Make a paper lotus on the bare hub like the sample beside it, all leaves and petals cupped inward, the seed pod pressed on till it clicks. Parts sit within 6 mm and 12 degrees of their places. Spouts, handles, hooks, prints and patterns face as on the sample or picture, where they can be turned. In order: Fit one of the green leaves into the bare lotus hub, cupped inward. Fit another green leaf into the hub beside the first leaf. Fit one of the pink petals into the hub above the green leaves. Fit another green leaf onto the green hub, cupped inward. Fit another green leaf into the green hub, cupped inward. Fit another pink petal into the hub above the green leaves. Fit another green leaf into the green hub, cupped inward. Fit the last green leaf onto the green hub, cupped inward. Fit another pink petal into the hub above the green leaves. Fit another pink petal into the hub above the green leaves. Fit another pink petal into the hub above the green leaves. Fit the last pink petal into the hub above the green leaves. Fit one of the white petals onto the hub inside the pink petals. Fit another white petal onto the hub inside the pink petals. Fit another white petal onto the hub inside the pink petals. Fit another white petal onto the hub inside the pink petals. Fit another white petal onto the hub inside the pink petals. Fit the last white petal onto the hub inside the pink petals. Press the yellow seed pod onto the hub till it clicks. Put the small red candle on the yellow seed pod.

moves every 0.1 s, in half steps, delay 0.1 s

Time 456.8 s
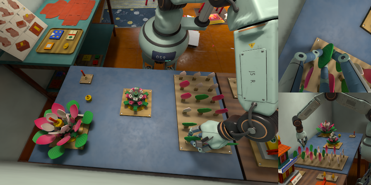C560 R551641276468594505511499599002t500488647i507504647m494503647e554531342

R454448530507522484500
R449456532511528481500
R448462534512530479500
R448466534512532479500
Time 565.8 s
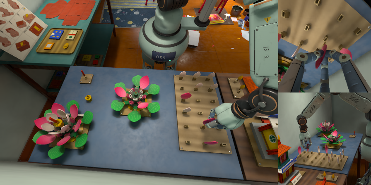C560 R572639291480598503500504400000t500490646i506504646m494504646e560520351

R463480525516468514500
R460486526516468514500
R460490526516468514500
R459492528515466515500
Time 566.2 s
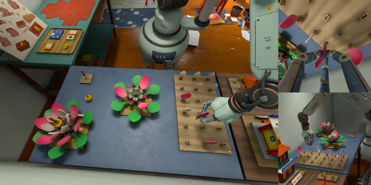C560 R563635297470595508523516404000t500490646i506504646m494504646e558517353

R461494529515466515500
R461496529516466514500
R461500529516468514500
R458502530515468515500
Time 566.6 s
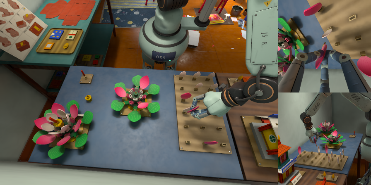C560 R554634303458590509544529415000t500490646i506504646m494504646e558515354

R460502530517466516500
R460502530515466515500
R460502530515468515500
R459504532516468514500i492493495
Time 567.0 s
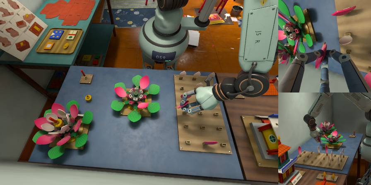C560 R543634310445583507561545435000t500490646i506504646m494504646e557514356

R459506532516466514500
R458504531515466515500
R458504530515466515500
R460504530515466515500
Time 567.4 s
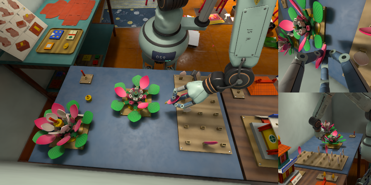C560 R535635316437577502568557455000t500490646i506503646m494504645e557512357

R460504530515468515500
R460504530516468514500
R459504532516468514500
R458502531512472512500
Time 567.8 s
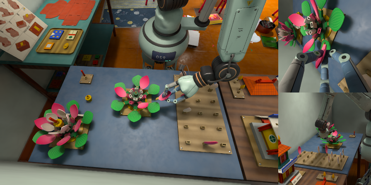C560 R526635322430571494570568480000t500490646i506503646m494504645e556511358

R459502528509478509500
R468504518506488505500
R480508511503496503500
R489506504
